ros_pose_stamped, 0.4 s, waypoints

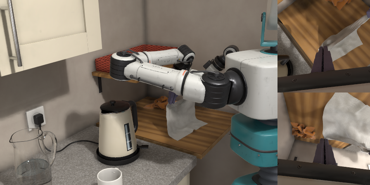R 597 9 166, 48 48 -73, -70 71 0, 2. L 487 176 167, 45 2 -89, 5 -100 0, 2. Base. Camera -734 742 672, 90 -30 -33, -33 -94 -4
right_pose: {position: {x: 0.5974, y: 0.0089, z: 0.1661}, orientation: {x: -0.354, y: 0.861, z: 0.140, w: 0.339}}
right_gripper: {position: 0.0019}
left_pose: {position: {x: 0.4871, y: 0.1761, z: 0.1668}, orientation: {x: -0.972, y: -0.024, z: -0.233, w: 0.006}}
left_gripper: {position: 0.0021}
base: {forward: 0.0000, left: 0.0000, turn_left: 0.000}

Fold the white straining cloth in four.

right_pose: {position: {x: 0.6265, y: 0.0287, z: 0.1432}, orientation: {x: -0.371, y: 0.859, z: 0.140, w: 0.323}}
right_gripper: {position: 0.0043}
left_pose: {position: {x: 0.5152, y: 0.1951, z: 0.1447}, orientation: {x: -0.969, y: -0.022, z: -0.247, w: 0.008}}
left_gripper: {position: 0.0044}
base: {forward: 0.0002, left: 0.0001, turn_left: 0.000}
